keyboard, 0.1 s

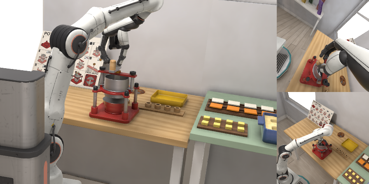R -80 329 1467, -2 100 -1, -91 -1 42, 36, tips 21 38 177, 33 95 178, 9 95 178, -14 58 90, -31 56 82. Base. Camera 596, 2 30 95, 100 -8 0

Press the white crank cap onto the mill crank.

> r6 e4 x1
